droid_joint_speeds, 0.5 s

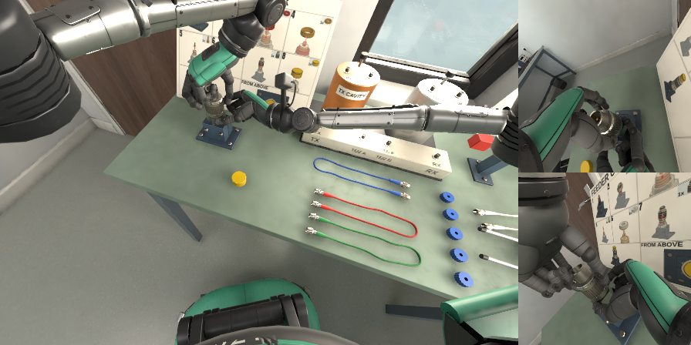R joints 96 48 -109 103 123 10 35, 582 3 76, 1 94 -35, 100 -1 1, 21, tips 17 23 124, 17 74 125, 6 45 62, -10 43 56, -22 42 50. L joints 111 -5 -100 53 80 -116 143, 585 11 115, 0 0 -100, 0 -100 0, 51, tips 15 -14 124, 24 -79 126, 6 -80 125, -10 -40 66, -21 -39 59. Torso joints 156. Base. Camera 182 -15 420, 52 -13 -84, -17 -98 4

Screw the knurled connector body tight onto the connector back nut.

[0.00, 0.00, 0.00, 0.00, 0.00, 0.00, 0.00, 0.94, 0.000, 0.000, 0.000, 0.000, 0.000, 0.000, 0.000, 0.000, 0.000, 0.000, 0.000, 0.000, 0.000, 0.000, 0.000, 0.00, 0.02, 0.00, 0.05, -0.02, 0.02, -0.03, 0.61, 0.000, -0.005, 0.000, 0.000, 0.022, 0.000, 0.000, 0.019, 0.000, 0.000, 0.000, 0.000, 0.000, 0.000, 0.000, 0.000, 0.000, 0.000, 0.000]
